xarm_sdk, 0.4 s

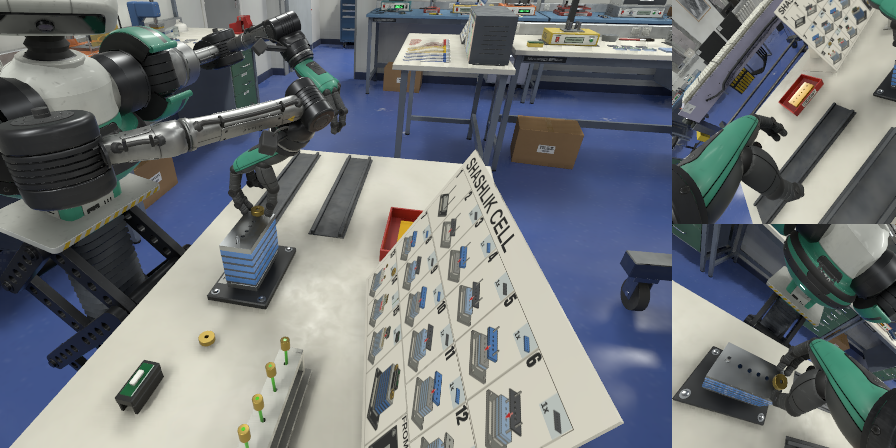R 417 21 122, -1 0 -100, -100 -1 1, 29, tips 15 25 124, 24 69 125, 6 69 126, -10 40 66, -21 39 60. L 414 322 182, 0 0 -100, -98 21 0, 77, tips 15 -1 124, 24 -93 125, 7 -93 126, -10 -40 66, -22 -39 59. Base. Camera 777 -516 496, -30 78 -54, 93 36 0
right.set_servo_cartesian([416.5, 21.5, 122.3, 179.6, 0.2, -89.6])
right.set_gripper_position(257)
right.move_thumb(15.3, 25.1, 124.3)
right.move_index(23.9, 68.9, 125.3)
right.move_middle(6.3, 69.3, 125.7)
right.move_ring(-9.9, 40.4, 65.9)
right.move_little(-21.0, 38.8, 59.6)
left.set_servo_cartesian([414.4, 321.6, 182.4, 179.9, -0.3, -102.1])
left.set_gripper_position(679)
left.move_thumb(14.9, -0.9, 124.4)
left.move_index(24.1, -92.5, 125.3)
left.move_middle(6.7, -92.6, 125.6)
left.move_ring(-9.8, -40.5, 65.6)
left.move_little(-21.6, -38.8, 59.4)
base.move(0.0, 0.0, 0.0)

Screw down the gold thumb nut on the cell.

right.set_servo_cartesian([417.5, 21.0, 121.9, 179.9, 0.1, -90.9])
right.set_gripper_position(163)
right.move_thumb(15.3, 30.1, 124.3)
right.move_index(23.9, 63.9, 125.3)
right.move_middle(6.3, 63.3, 125.7)
right.move_ring(-9.9, 40.4, 65.5)
right.move_little(-20.7, 38.7, 59.7)
left.set_servo_cartesian([414.6, 321.6, 182.4, 179.9, -0.3, -102.1])
left.set_gripper_position(681)
left.move_thumb(15.0, -0.3, 124.4)
left.move_index(24.1, -92.7, 125.3)
left.move_middle(6.7, -92.8, 125.6)
left.move_ring(-9.9, -40.8, 64.9)
left.move_little(-21.4, -38.8, 59.4)
